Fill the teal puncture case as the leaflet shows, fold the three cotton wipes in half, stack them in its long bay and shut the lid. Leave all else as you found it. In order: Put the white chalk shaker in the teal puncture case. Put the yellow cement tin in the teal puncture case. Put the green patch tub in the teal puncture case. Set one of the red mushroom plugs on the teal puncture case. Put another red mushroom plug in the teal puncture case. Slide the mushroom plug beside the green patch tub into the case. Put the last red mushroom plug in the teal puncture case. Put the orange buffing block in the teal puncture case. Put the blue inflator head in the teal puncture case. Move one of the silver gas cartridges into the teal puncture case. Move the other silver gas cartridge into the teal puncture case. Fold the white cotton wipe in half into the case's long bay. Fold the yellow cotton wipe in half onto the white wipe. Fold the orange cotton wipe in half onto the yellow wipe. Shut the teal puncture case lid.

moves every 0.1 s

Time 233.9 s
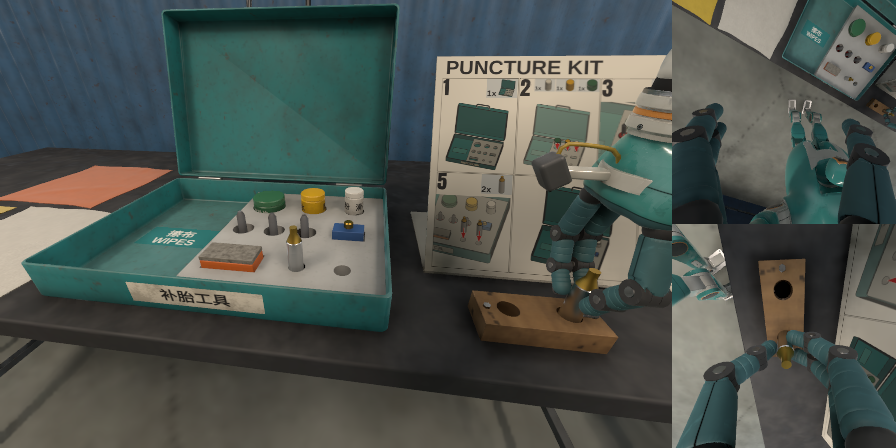C529 R563547301500600503512497599011t500485646i512511647m488515647e626456277 L418441296500600500595500531126t500575645i512426647m488426647e403416231 E483529

Rt500512495i500496497m500492497
Rt500510496i500494498
Rm500491497
hold
hold
hold
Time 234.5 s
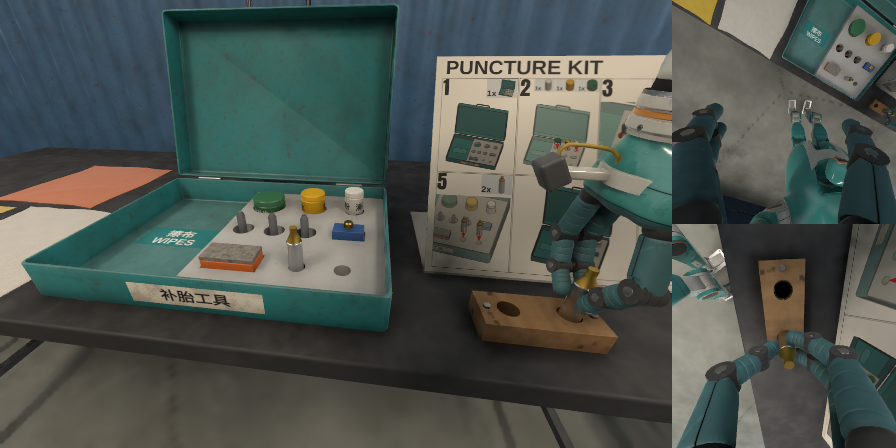C529 R563547301500600503512497599009t500487645i512510646m488514647e626456277 L418441296500600500595500531126t500575645i512426647m488426647e403416231 E483529

R500495500
R500489500
R500486500
R500487500
R500487499500500500500
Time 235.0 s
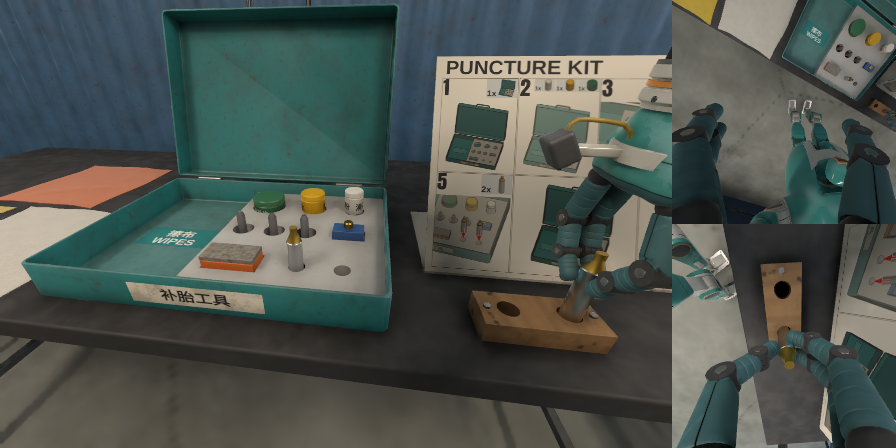C529 R563542302500600503512497599009t500487645i512510646m488514647e626454275 L418441296500600500595500531126t500575645i512426647m488426647e403416231 E483529

R500487500
R501487500
R501488500
R500493500
hold
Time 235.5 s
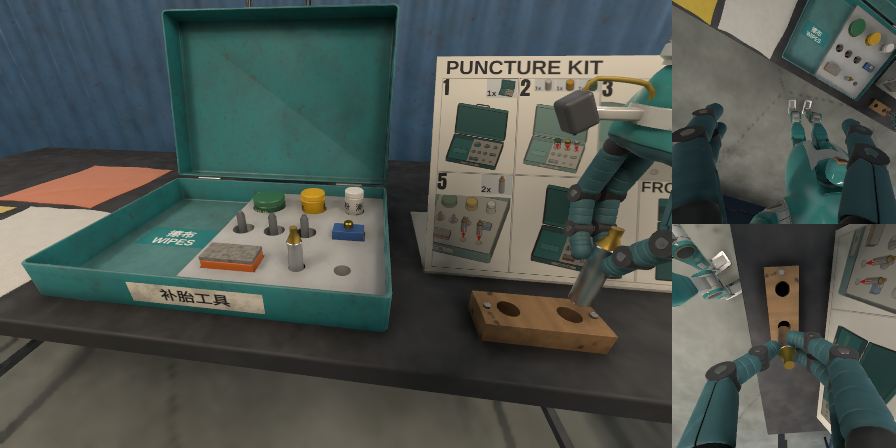C529 R563536301500600503512497599009t500487645i512510646m488514647e627451273 L418441296500600500595500531126t500575645i512426647m488426647e403416231 E483529

hold
R497494500
R494486501
R490480501
R486478502
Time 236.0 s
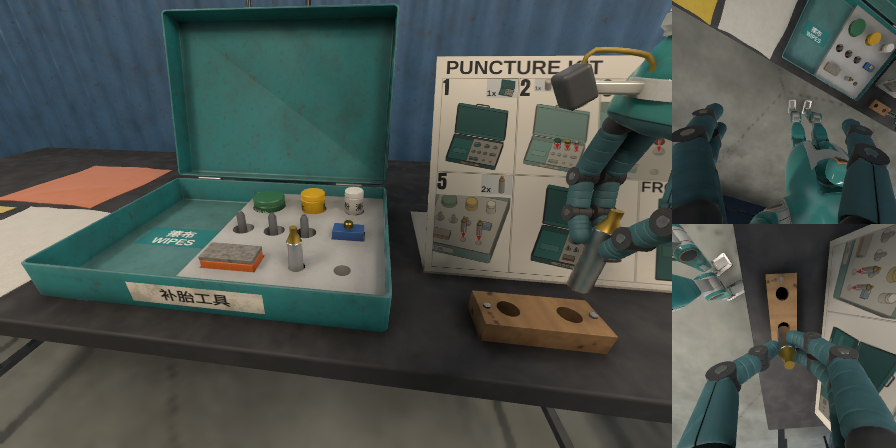C529 R560531302500600503512497599009t500487645i512510646m488514647e626450274 L418441296500600500595500531126t500575645i512426647m488426647e403416231 E483529

R482482504
R478487506
R474493507501500499500
R472498508e477501523
R471500509e475501523
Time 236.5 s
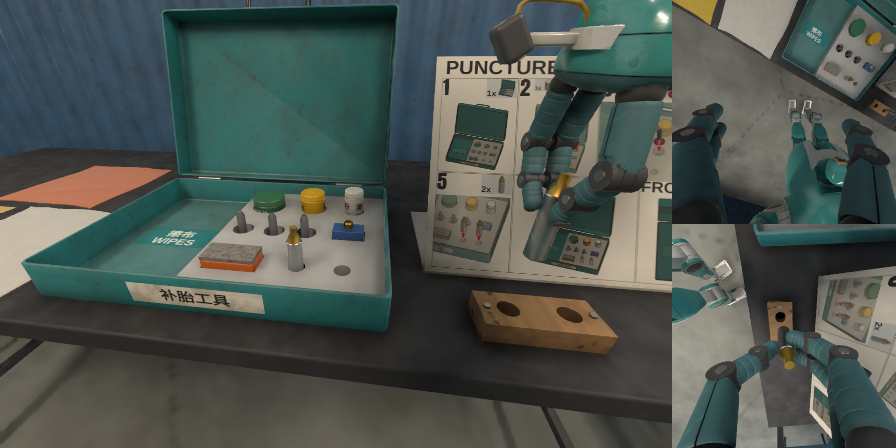C529 R548525305501600504512496599009t500487645i512510646m488514647e617450283 L418441296500600500595500531126t500575645i512426647m488426647e403416231 E483529

R471500509
R471501509501500500500
R470499510
R471500509
R471500508501500499500
